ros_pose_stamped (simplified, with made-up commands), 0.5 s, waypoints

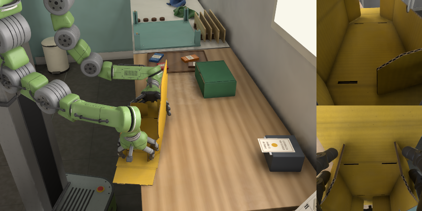R 509 -229 902, -3 42 -91, -100 -8 0, 88, tips 19 -51 147, 18 53 147, -18 68 146, -18 -68 146. L 491 35 902, 8 -96 -26, -100 -7 -6, 126, tips 18 89 137, 18 -90 137, -18 -89 137, -18 90 136. Base. Camera 790 -1114 1711, -18 82 -55, 98 19 -3
right_pose: {position: {x: 0.5090, y: -0.2291, z: 0.9025}, orientation: {x: -0.717, y: 0.662, z: 0.160, w: 0.147}}
right_gripper: {position: 0.0877}
right_thumb: {thumb_x: 0.0185, thumb_y: -0.0507, thumb_z: 0.1469}
right_index: {index_x: 0.0184, index_y: 0.0530, index_z: 0.1468}
right_middle: {middle_x: -0.0184, middle_y: 0.0679, middle_z: 0.1459}
right_ring: {ring_x: -0.0184, ring_y: -0.0683, ring_z: 0.1460}
left_pose: {position: {x: 0.4908, y: 0.0351, z: 0.9020}, orientation: {x: 0.568, y: -0.553, z: 0.462, w: 0.399}}
left_gripper: {position: 0.1261}
left_thumb: {thumb_x: 0.0182, thumb_y: 0.0891, thumb_z: 0.1368}
left_index: {index_x: 0.0184, index_y: -0.0896, index_z: 0.1367}
left_middle: {middle_x: -0.0184, middle_y: -0.0894, middle_z: 0.1368}
left_ring: {ring_x: -0.0184, ring_y: 0.0901, ring_z: 0.1362}
base: {forward: 0.0000, left: 0.0000, turn_left: 0.000}

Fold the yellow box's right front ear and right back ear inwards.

right_pose: {position: {x: 0.5061, y: -0.1985, z: 0.9017}, orientation: {x: -0.717, y: 0.662, z: 0.160, w: 0.148}}
right_gripper: {position: 0.0759}
right_thumb: {thumb_x: 0.0185, thumb_y: -0.0470, thumb_z: 0.1469}
right_index: {index_x: 0.0184, index_y: 0.0457, index_z: 0.1468}
right_middle: {middle_x: -0.0184, middle_y: 0.0659, middle_z: 0.1470}
right_ring: {ring_x: -0.0184, ring_y: -0.0664, ring_z: 0.1464}
left_pose: {position: {x: 0.4908, y: 0.0348, z: 0.9019}, orientation: {x: 0.567, y: -0.553, z: 0.463, w: 0.398}}
left_thumb: {thumb_x: 0.0179, thumb_y: 0.0895, thumb_z: 0.1369}
left_index: {index_x: 0.0184, index_y: -0.0875, index_z: 0.1377}
left_middle: {middle_x: -0.0184, middle_y: -0.0894, middle_z: 0.1369}
left_ring: {ring_x: -0.0184, ring_y: 0.0860, ring_z: 0.1389}
